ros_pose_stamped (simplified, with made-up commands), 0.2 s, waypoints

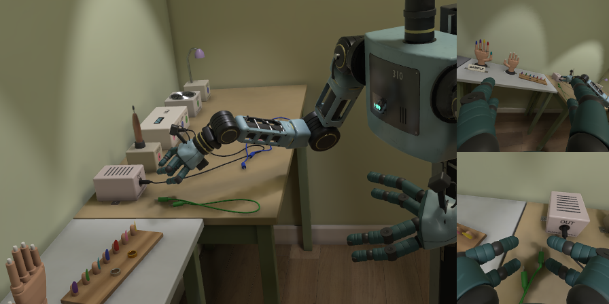R 592 -375 887, 81 -24 -53, -29 -96 0, 35, tips 19 -26 110, 19 26 110, -19 25 110, -19 -25 110. L 385 366 1071, 71 -70 -7, -65 -69 32, 112, tips 19 66 131, 19 -66 131, -19 -66 131, -19 66 131. Base. Camera 785 1086 1528, -24 -90 -38, -95 30 -11
right_pose: {position: {x: 0.5918, y: -0.3749, z: 0.8871}, orientation: {x: 0.866, y: -0.129, z: 0.477, w: 0.069}}
right_gripper: {position: 0.0351}
right_thumb: {thumb_x: 0.0186, thumb_y: -0.0256, thumb_z: 0.1102}
right_index: {index_x: 0.0186, index_y: 0.0257, index_z: 0.1100}
right_middle: {middle_x: -0.0186, middle_y: 0.0253, middle_z: 0.1103}
right_ring: {ring_x: -0.0186, ring_y: -0.0254, ring_z: 0.1097}
left_pose: {position: {x: 0.3852, y: 0.3662, z: 1.0709}, orientation: {x: 0.713, y: -0.164, z: 0.580, w: 0.358}}
left_gripper: {position: 0.1117}
left_thumb: {thumb_x: 0.0186, thumb_y: 0.0661, thumb_z: 0.1310}
left_index: {index_x: 0.0186, index_y: -0.0661, index_z: 0.1310}
left_middle: {middle_x: -0.0186, middle_y: -0.0661, middle_z: 0.1310}
left_ring: {ring_x: -0.0186, ring_y: 0.0662, ring_z: 0.1310}
base: {forward: 0.0000, left: 0.0000, turn_left: 0.000}

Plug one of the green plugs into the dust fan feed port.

right_pose: {position: {x: 0.6040, y: -0.3956, z: 0.8817}, orientation: {x: 0.855, y: -0.189, z: 0.472, w: 0.105}}
right_gripper: {position: 0.0347}
right_index: {index_x: 0.0186, index_y: 0.0255, index_z: 0.1105}
right_middle: {middle_x: -0.0186, middle_y: 0.0252, middle_z: 0.1104}
right_ring: {ring_x: -0.0186, ring_y: -0.0256, ring_z: 0.1096}
left_pose: {position: {x: 0.3859, y: 0.3660, z: 1.0707}, orientation: {x: 0.713, y: -0.164, z: 0.580, w: 0.358}}
base: {forward: 0.0000, left: 0.0005, turn_left: 0.000}
